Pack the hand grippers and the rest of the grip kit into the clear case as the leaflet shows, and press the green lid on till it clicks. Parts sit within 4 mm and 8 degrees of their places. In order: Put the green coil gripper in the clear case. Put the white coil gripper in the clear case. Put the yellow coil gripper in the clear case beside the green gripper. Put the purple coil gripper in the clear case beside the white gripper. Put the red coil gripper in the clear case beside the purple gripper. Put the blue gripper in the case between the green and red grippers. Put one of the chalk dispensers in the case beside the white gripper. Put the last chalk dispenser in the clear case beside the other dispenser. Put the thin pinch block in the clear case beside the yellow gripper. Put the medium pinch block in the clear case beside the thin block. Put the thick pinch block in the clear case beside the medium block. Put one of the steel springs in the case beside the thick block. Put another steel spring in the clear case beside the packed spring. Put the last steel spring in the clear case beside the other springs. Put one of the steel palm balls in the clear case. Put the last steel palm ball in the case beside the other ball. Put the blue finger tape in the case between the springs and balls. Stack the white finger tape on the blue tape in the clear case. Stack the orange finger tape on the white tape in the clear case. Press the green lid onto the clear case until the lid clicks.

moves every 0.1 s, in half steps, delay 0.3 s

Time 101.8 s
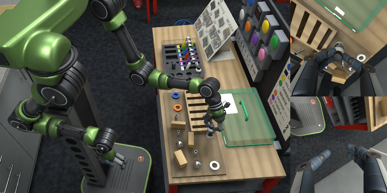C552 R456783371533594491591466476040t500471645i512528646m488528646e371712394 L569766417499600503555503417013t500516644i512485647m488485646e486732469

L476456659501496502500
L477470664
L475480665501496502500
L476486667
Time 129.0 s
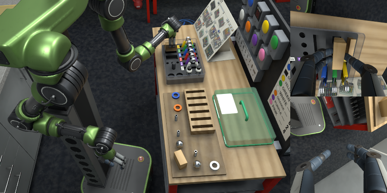C552 R456783372533594491591466476040t500471645i512528646m488528646e371712394 L529781581499599510494490599023t500520645i512480646m488479647e469737497

L499498498
hold
hold
L498496497
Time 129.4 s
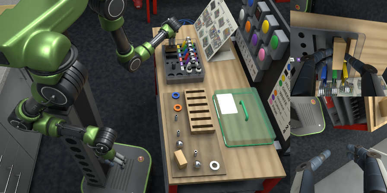C552 R456783372533594491591466476040t500471645i512528646m488528646e371712394 L529781581500599511494489599023t500520645i512480646m488480646e469737497

hold
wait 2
L500498497
L499498496499498498500
L498500494496498498500
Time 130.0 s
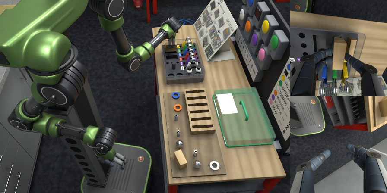C552 R456783372533594491591466476040t500471645i512528646m488528646e371712394 L529781581500599511494489599023t500520645i512480646m488480646e469737497

L498504494
L498508497
L499510498
L499510498
L499510498
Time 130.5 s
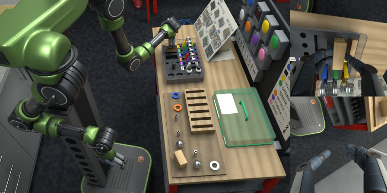C552 R456783372533594491591466476040t500471645i512528646m488528646e371712394 L529782580500600509493491599023t500520645i512480646m488480646e469737497

L500512497
L499512498
L499512498
L499510498
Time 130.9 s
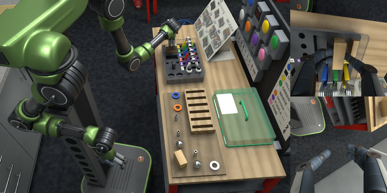C552 R456783372533594491591466476040t500471645i512528646m488528646e371712394 L529784580500600509493491599023t500520645i512480646m488480646e468737497

L499510498
L499510498
L499510498
L499512498
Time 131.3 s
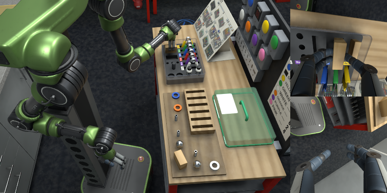C552 R456783372533594491591466476040t500471645i512528646m488528646e371712394 L529786580500600509493491599023t500520645i512480646m488480646e468737497

L499512498
L499512498
L499510498
hold
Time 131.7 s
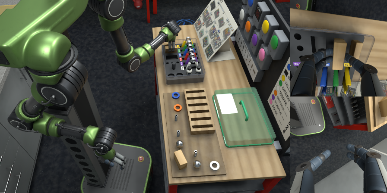C552 R456783372533594491591466476040t500471645i512528646m488528646e371712394 L529788580500600509493491599023t500520645i512480646m488480646e468737497

hold
hold
hold
Lt500495499i500505499m500505499
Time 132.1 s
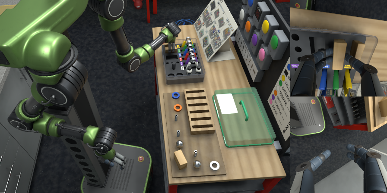C552 R456783372533594491591466476040t500471645i512528646m488528646e371712394 L529790580501600509493491599023t500520645i512480646m488480646e468737497

Lt500501500i500501500m500501500
Lt500501500i500498500m500498500
Lt500502500i500498500m500498500
hold
hold
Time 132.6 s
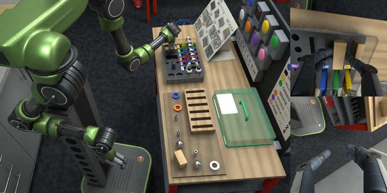C552 R456783372533594491591466476040t500471645i512528646m488528646e371712394 L529790580500600509493491599026t500522645i512479647m488479647e468737497

L499488498
L499468498
L500440500
L500414500
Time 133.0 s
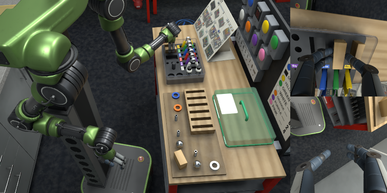C552 R456783372533594491591466476040t500471645i512528646m488528646e371712394 L529790580500600509493491599028t500523645i512478646m488478647e468737497

L498406497m500499500
L498416491t500501500i500499500
L499438468t500508500i500492500m500492500
L500460436t500509500i500491500m500492500
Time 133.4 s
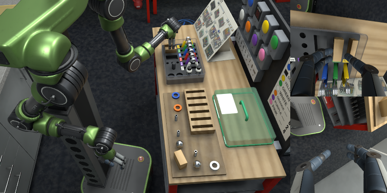C552 R456783372533594491591466476040t500471645i512528646m488528646e371712394 L529778580501600509493491599028t500523645i512478646m488477647e469737497

L501476397
L500486366
L500492348
L500496341
